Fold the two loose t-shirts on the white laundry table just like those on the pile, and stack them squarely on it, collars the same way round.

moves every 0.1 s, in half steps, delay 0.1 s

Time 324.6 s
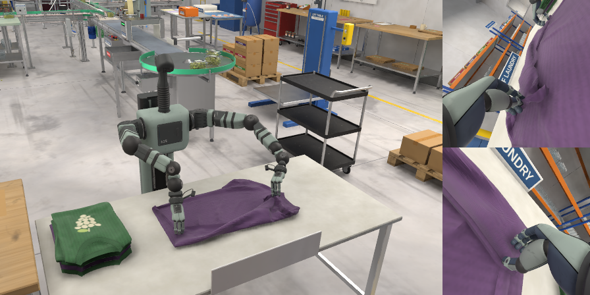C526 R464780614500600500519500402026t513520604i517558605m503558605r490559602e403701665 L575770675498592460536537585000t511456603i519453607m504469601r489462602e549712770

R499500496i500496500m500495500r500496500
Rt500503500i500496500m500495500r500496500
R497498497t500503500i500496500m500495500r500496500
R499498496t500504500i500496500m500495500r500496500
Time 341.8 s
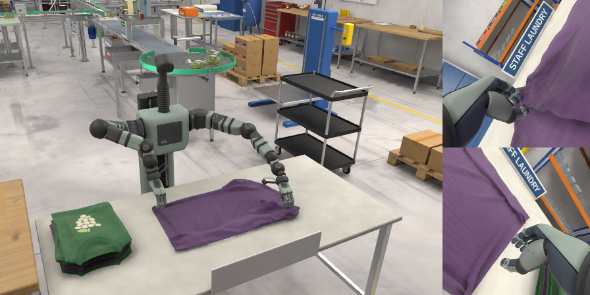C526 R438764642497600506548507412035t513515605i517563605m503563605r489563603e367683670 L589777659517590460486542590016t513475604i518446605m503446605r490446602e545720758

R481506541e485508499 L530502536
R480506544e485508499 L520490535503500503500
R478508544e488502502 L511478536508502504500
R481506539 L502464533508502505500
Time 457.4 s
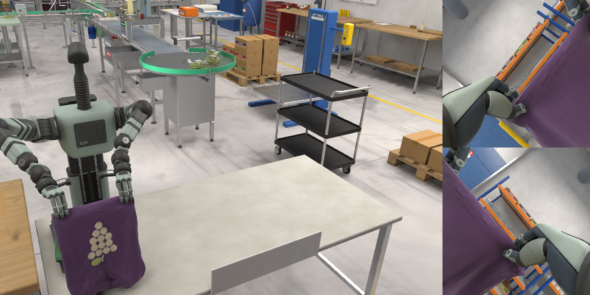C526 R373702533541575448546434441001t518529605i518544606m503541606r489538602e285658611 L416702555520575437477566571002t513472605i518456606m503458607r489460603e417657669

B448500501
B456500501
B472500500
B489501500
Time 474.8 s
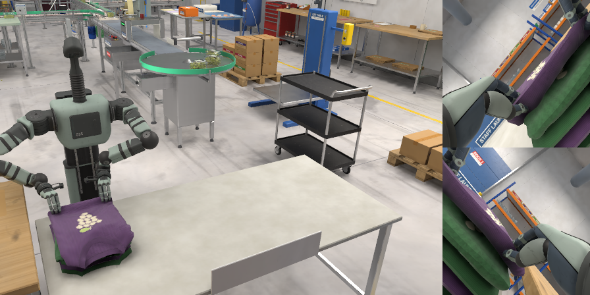C526 R330757613541574447546433441001t518529605i518544606m503541606r489538602e249707636 L373757637520575436477567571002t513472605i518456606m503458607r489460603e419707693

Re495502504
R500498504500500500500
R501498504
hold
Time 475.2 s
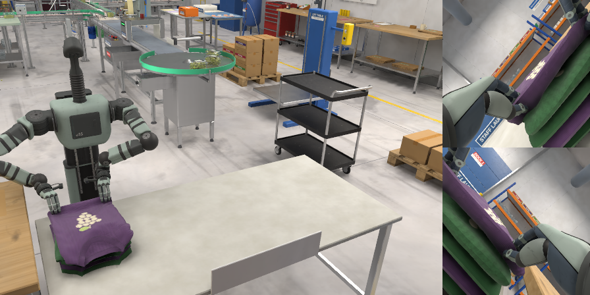C526 R329758615541574447546433442001t518529605i518544606m503541606r489538602e247708637 L372758638520575436477567571002t513472605i518456606m503458607r489460603e419708693

L500498504
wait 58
Rt499531485
Rt498524490i498483493m501494496r499504500 Lt503473488i498514493m501506495r500497500
Rt496506497i500500498m500509500r499511501e493502505 Lt501492497i499498499m500493499r499487501
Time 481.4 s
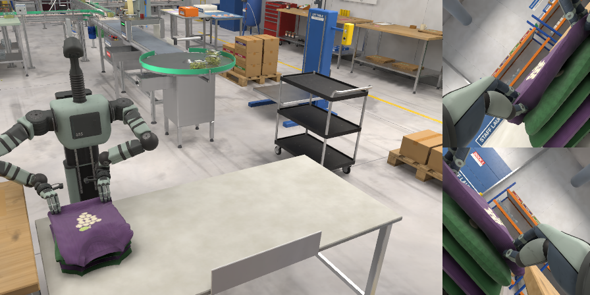C526 R329758615541574447546433441001t518529605i518544606m503541606r489538602e248708637 L372758638520575436477567571002t513472605i518456606m503458607r489460603e419708693

Rt495489500i500515499m500516499r499521500 Lt500510499i499486500m500482499r499481500
R500498504t495486500i499517499m500517499r500521500 Lt500514499i499482500m501485499r500483499
Rt496485500i499517498m500513498 Lt500516500i499483499m501486499r501491499
Rt498492500i499509500m500509500r501507499 Lt500508500i500491499r502493499
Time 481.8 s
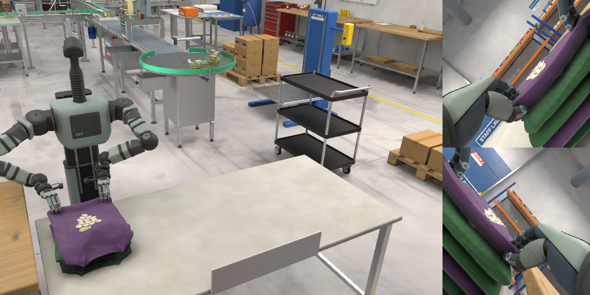C526 R329758615541574447546433441020t514523604i518555606m503554605r488556603e247708638 L372758638520575436477567571020t513477604i518445606m503444605r488444603e419708693

Rt499498500i500503500 Lt500502500i500498499m500496500
Li500501500
Ri500499500 Lr500499500
Re493502505
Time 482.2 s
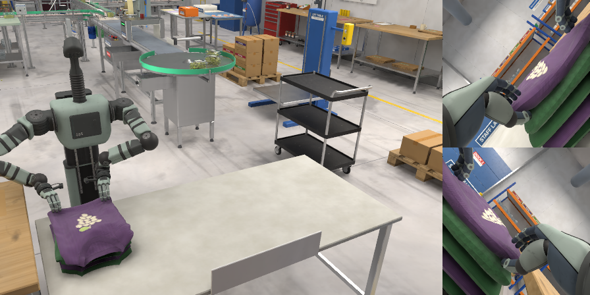C526 R329758615541574447546433441036t512515604i517564605m503563605r489563602e247708638 L372758638520575436477567571035t513485604i518437605m504437605r490437602e419708693

R501496504i500499500 L501496502
Re490506508
Rm500499500
R501498502 L501498504
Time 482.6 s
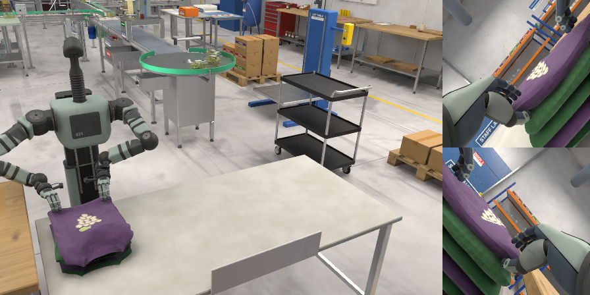C526 R329758615541574447546433441035t512516604i517563605m503563605r489563602e245709639 L372758638520575436477567571035t513484604i518437605m504437605r490437602e419708693

R501496502e492502507
Re489506511
L499496503
R501496504
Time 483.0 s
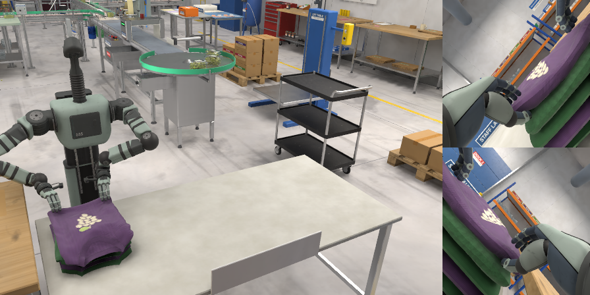C526 R329758615541574447546433441034t512516604i517563605m503562605r489563602e243710641 L372758638520575436477567571035t513484604i518437605m504437605r490437602e419708693

hold
hold
hold
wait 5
B497500500
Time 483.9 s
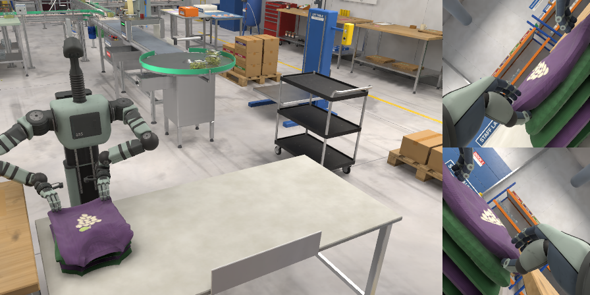C526 R329758615541574447546433441034t512516604i517563605m503562605r489563602e243710641 L372757638520575436477567571035t513484604i518437605m504437605r490437602e419708693

B486500500
B470500500
L498494511497498499500 B457501500
L495492515 B451501500
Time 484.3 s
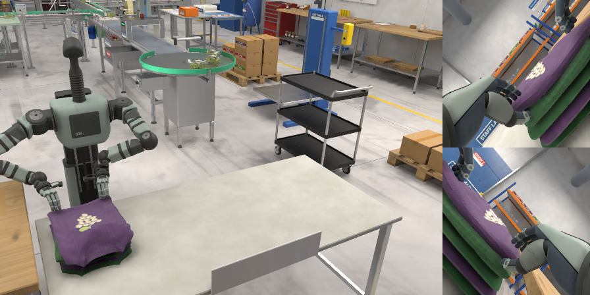C526 R326758621541575448546433441034t512516604i517563605m503562605r489563602e240710646 L369758644520575437477566571035t513484604i518437605m504437605r490437602e417709698

R499496509 B453501500
B465500501
B483500501
hold
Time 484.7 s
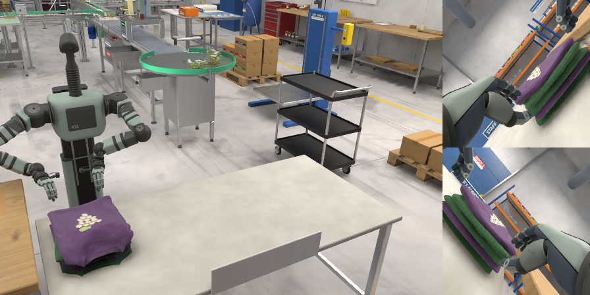C526 R316757639542574447545433442034t512516604i517563605m503562605r489563602e231710662 L359757662521574436477568570035t513484604i518437605m504437605r490437602e407709715

hold
hold
hold
hold
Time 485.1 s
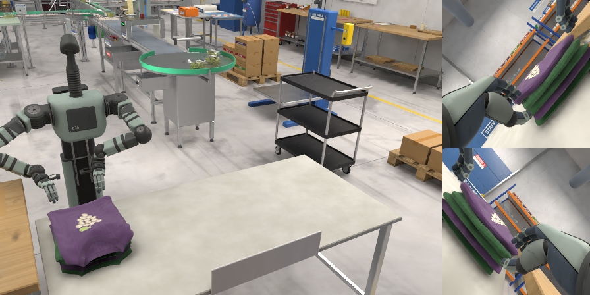C526 R318758636541574448546433441034t512516604i517563605m503562605r489563602e231710662 L361758659521574437477567571035t513484604i518437605m504437605r490437602e407709716

hold
hold
hold
hold
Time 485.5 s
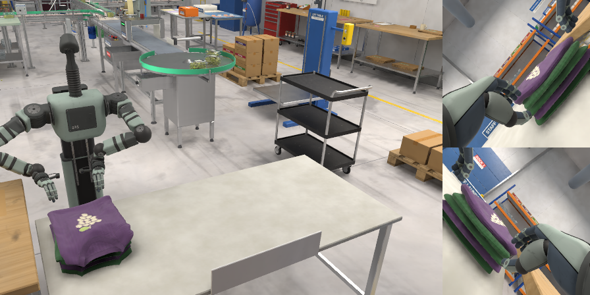C526 R317758637541574447546433441034t512516604i517563605m503562605r489563602e231710663 L360757660521574436477567570035t513484604i518437605m504437605r490437602e407709716

hold
R501484502t500497500i500503500m500503500r500503500 L501484502t500503500i500497500m500497500r500497500
R506470498501500502500t500494500i500506500m500507500r500507500 L506468498503500501500t500507500i500493500m500493500r500493500
R512454491t500491500i500509500m500510500r500510500 L512452491t500510500i500490500m500490500r500490500
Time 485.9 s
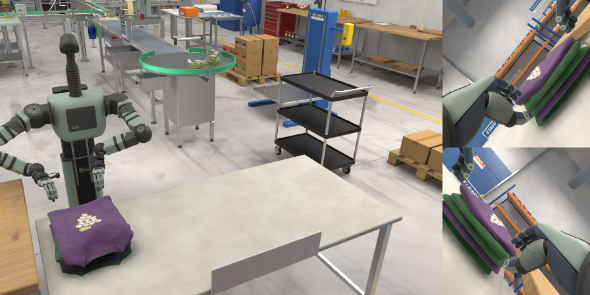C526 R317756637541574447546433442037t512515604i517564605m503564605r489564602e231710663 L360756660521574436477567570037t513486604i518436605m504436605r490436602e408709716

R516442485503498503500t500489500i500511500m500511500r500511500 L516442485503500501500t500511500i500489500m500489500r500489500
R518436480t500488500i500512500m500511500r500511500 L519436482503498501500t500512500i500489500m500489500r500488500
R520434480503498503500t500488500i500512500m500511500r500511500 L522438479503498501500t500512500i500489500m500489500r500489500
R524438478506500504500t501488500m500511500r500511500 L524444478503500501500t500512499i500489499m500489500r500491500
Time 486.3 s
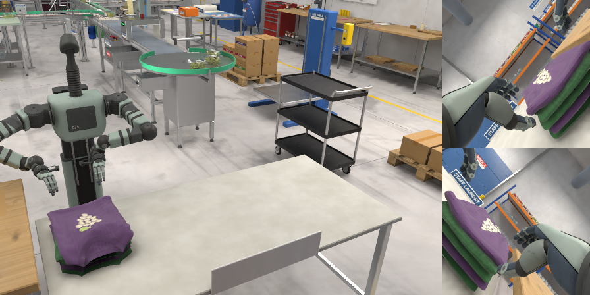C526 R321744633540576449548435441062t512502605i517577605m503577605r489577602e227701663 L364744656521576439475565572064t513499604i518422606m504423605r490422602e414707721

R524440474508502505500t501489499i500508500m500511500r500509500 L528446477t500510499m500489500r500490500
R527444469508502505500 L532450477503500501500i500494499m500493500
R526446467509502507500i500505499r500505500 L536454476
R526446467509502507500 L538458475
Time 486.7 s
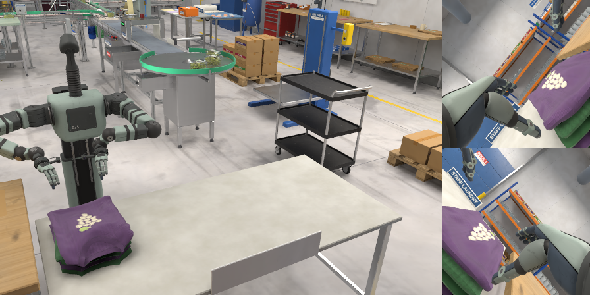C526 R326732626537580453549440437081t513490603i518587605m503589606r489588602e225691664 L370733651520578440475563574081t513510603i518412604m503411605r489411602e419706725

R526446467509502507500 L540454474500500500500
R526446467509502507500e544450475 L540454474
R525444469510504509500 L540456476503500501500e514462508
R523440476513504512500 L542450480505500502500e511472507
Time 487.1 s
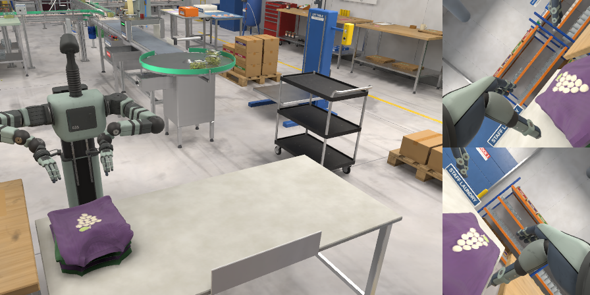C526 R332720618533584457551446433081t513489603i518589604m503589606r489591602e231679660 L378724645520578441475563574081t513510603i518411604m503411605r489410602e422701728

R521436482516504513500 L542448482508500504500e508478505
R518436487518506515500 L544450486508500504500e507476508
R517436489521508516500 L544450486510500503500e506472504
R515438490521508516500 L543450488510500503500
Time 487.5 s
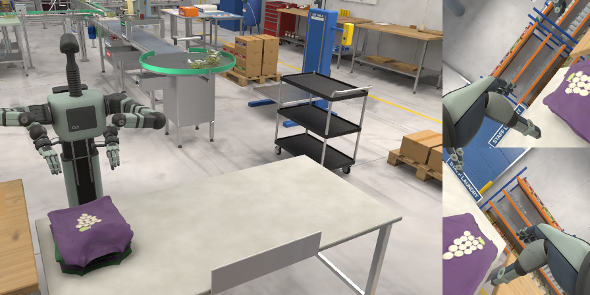C526 R336707614524591467553459426081t513489603i518589604m503589606r489591602e242666657 L387715640518582445474558577081t513510603i518411604m503411605r489410602e424695729

R514440493521506516500 L540454492510500505500
R509446496522506513500 L533460498512500504500
R504452500522506513500 L526462505512500504500
R498456505522506513500 L520464507515502505500e500450504
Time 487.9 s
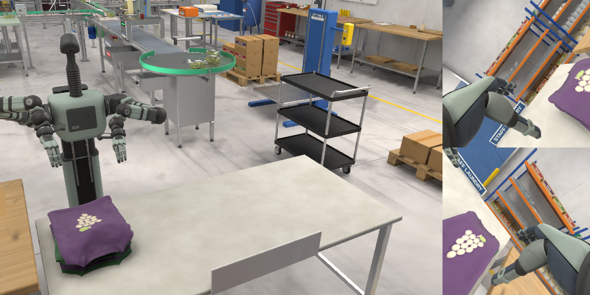C526 R338696613513597481553477418081t513489603i518589604m503589606r489591602e253655658 L395706639516587452473550582081t513510603i518411604m503411605r489410602e425688730

R494458513520506514500e544452522 L519468510519502506500e500440504
R491462521520506514500e540446528 L517470511519502506500e495442504
R488466526520506514500e537450529 L512472510517502506500e493450503
R488476526519506510500e528466524 L509480507515502505500e493462503
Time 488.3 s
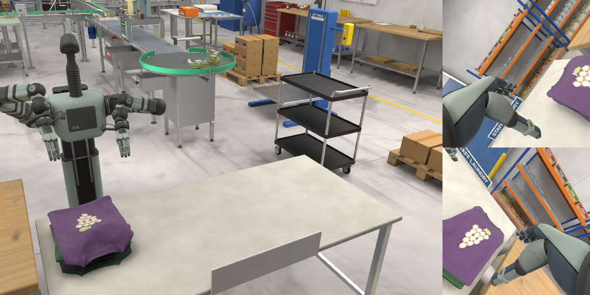C526 R337687616502600496551496414081t513489603i518589604m503589606r489591602e261645662 L399700640511592464472538588081t513510603i518411604m503411605r489410602e425677731

R489484521514504508500e521478516 L506486504512502504500e494474500
Re512490508 Le496488500
hold
hold
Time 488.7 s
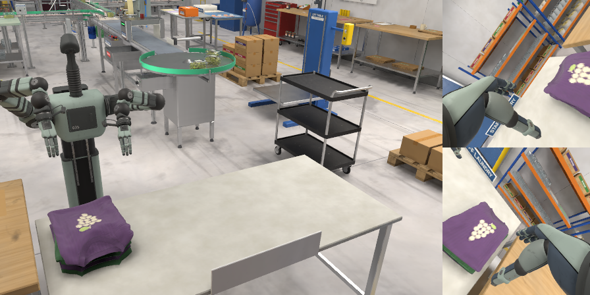C526 R335685619498600504548505413081t513489603i518589604m503589606r489591602e264639666 L400698641509595470472531591081t513510603i518411604m503411605r489410602e423671732

R499498503
R500498504500502500500
hold
R499498503500500500500 Lt504498501i500498499m500499500
Lt526483502i501490495m500493499r500497499
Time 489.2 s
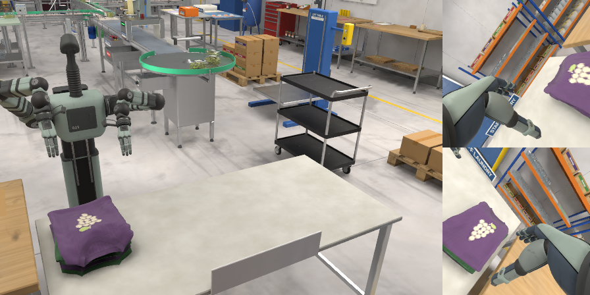C526 R335685619498600505548505412081t513489603i518589604m503589606r489591602e264639667 L400697641509595470472531591081t513510603i518411604m503411605r489410602e423671732

Lt547456492i502481490m500482495r499490496
Lt546433475i504471480m500473490r497477488
Lt518423461i504475480m500473487r496474483
Lt490439465m500479486r497483488
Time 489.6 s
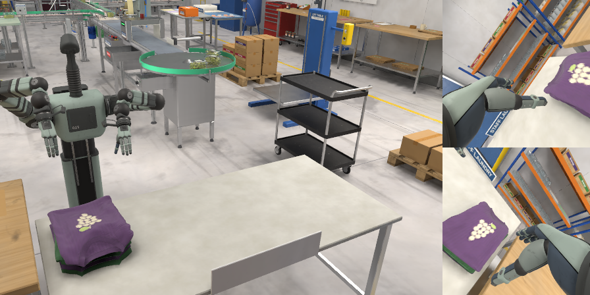C526 R335685619498600505548505412081t513489603i518589604m503589606r489591602e264639667 L400697641509595470472531591068t558475598i520395596m503394601r488400598e423671732

Lt481464478m500489491r499492493
Lt488486491m500494493r499494494
Lt494495497
Rt504502501i500502499m500501500 Lt496498499
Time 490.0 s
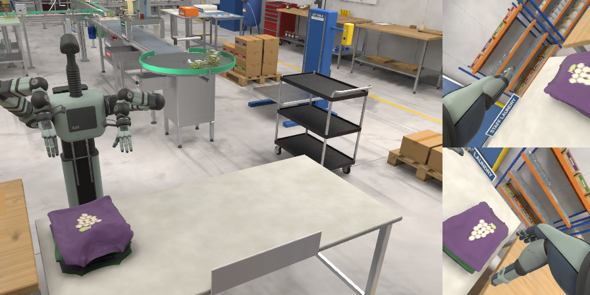C526 R335685619498600505548505412081t513489603i518589604m503589606r489591602e264639667 L400697641509595470472531591025t550415563i522382584m503373588r486381585e423671732

Rt526518502i501508496m500508499r500502499 Lt497499500
Rt546544492i503521488m500516496r499510496 Lt498500501
Rt546567475i504526482m501527489r498520490 Lt500499500
Rt518577461i504523481m501531483r497523486
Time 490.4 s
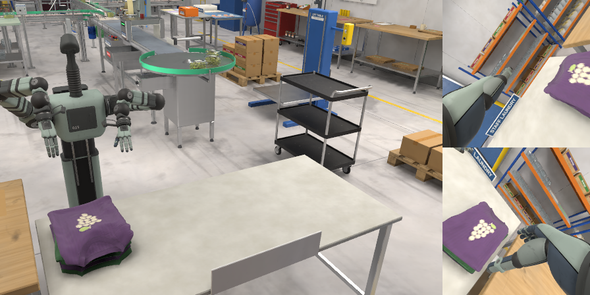C526 R335685619498600505548505412080t537504605i518597600m503597605r489593601e264639667 L400697641509595470472531591024t547413563i522382584m503372585r485378582e423671732

Rt490561465m501520487
Rt480536479m500509492r498509493
Rm500504495r499507493
Rt493505498m500504496r499506494
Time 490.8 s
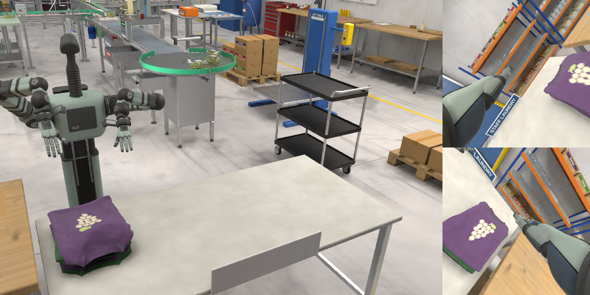C526 R335685619498600505548505412028t554582565i522620582m504625590r486616588e264639667 L400697641509595470472531591024t547413562i522381584m503372585r485378582e423671732

R504512494497498499500 L495508491
R514534475494496496500t498501500e505510490 L489524470497502499500e490498485
R523550459492494495500 L484536452
R525556454491492493500t501500499 L482538447497504499500
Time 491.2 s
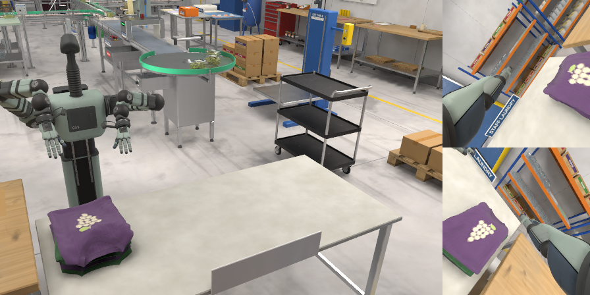C526 R336688617499600503549503413025t547587563i522620581m504629586r485622582e264640666 L399700638509595470473532591024t547413562i522381584m503372585r485378582e422671730

R525556454490492491500 L483540449
R524554455490492491500t499500500 L483538449496502500500
R522552457488492492500t499500500 L482538451496502500500
R523554459488492492500 L481538454496504500500
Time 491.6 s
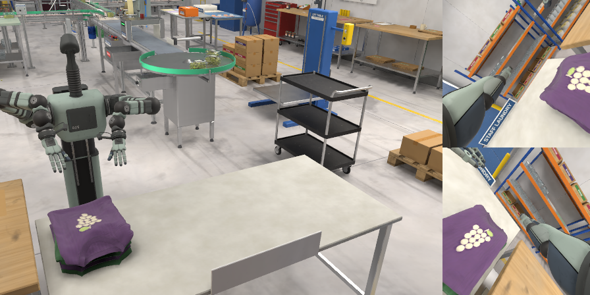C526 R342700606504600496554495416025t548587562i522620581m504629586r485622582e266646660 L396708626509594468475533591024t547413562i522381584m503372585r485378582e418674724

R525554459488492492500 L482538451496504500500
R526554456488492492500 L484540451497504499500
R524556457488490492500 L484542451497504499500
R523558459488490490500 L482542453496504500500
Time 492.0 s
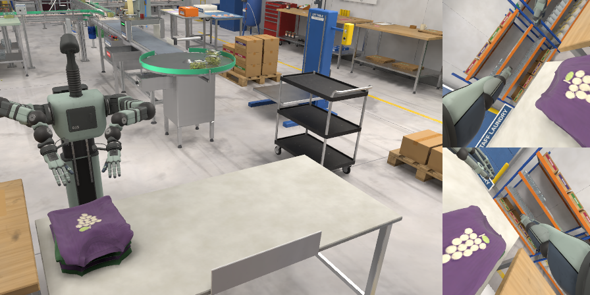C526 R348711597510599489558485420025t546587562i522620581m504629586r485622582e268654655 L392717615508594466477535591024t547413562i522381584m503372585r485378582e412678717

R521558460488490490500 L483542455496504500500
R522558462485488489500 L484542457493504498500
R520560467484486487500 L485546461e460542474
R515562473482486487500 L490548467496504500500e466540477
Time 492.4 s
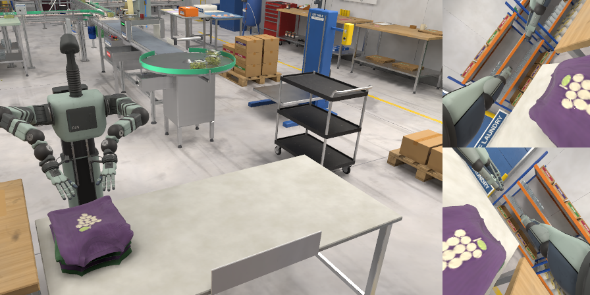C526 R353724587519596481563473427025t546587562i522620581m504629586r485622582e270664651 L388726605508593463480538591024t547413562i522381584m503372585r485378582e405684711

R510560481485488489500 L492552478496504500500e475540484
R506562493488492490500e501560487 L496554491496504500500e484536491
R503566501492494495500e503560490 L499560503496502500500
R501572504e514554493 L501564504
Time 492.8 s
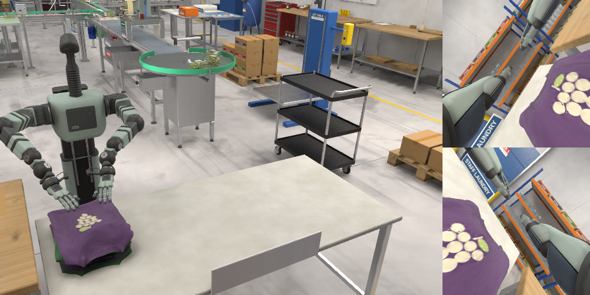C526 R355737582528592473566461436025t546587562i522620581m504629586r485622582e269676648 L386737599508592461483540590024t547413562i522381584m503372585r485378582e400692708

R503570501499500498500 L501570504
R501570504 L500574504
R499558503 L500562504
R500538504 L500542504
